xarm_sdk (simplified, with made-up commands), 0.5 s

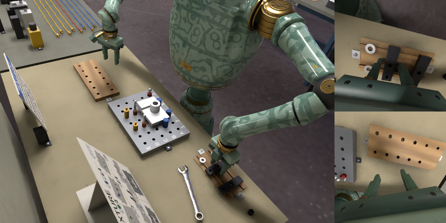R 305 -323 998, 1 0 -100, 26 -97 0, 56. L 296 352 886, -1 1 -100, 18 98 0, 44. Base. Camera 871 563 1681, -54 -47 -69, -72 68 10
right.set_servo_cartesian([304.5, -322.9, 998.1, 179.7, -0.4, 15.1])
right.set_gripper_position(429)
left.set_servo_cartesian([295.8, 352.0, 885.7, 179.8, -0.6, 169.4])
left.set_gripper_position(344)
base.move(0.0, 0.0, 0.0)

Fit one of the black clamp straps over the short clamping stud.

right.set_servo_cartesian([304.1, -323.3, 998.6, 179.7, -0.4, 15.1])
left.set_servo_cartesian([295.1, 351.4, 886.4, 179.7, -0.6, 169.5])
left.set_gripper_position(119)
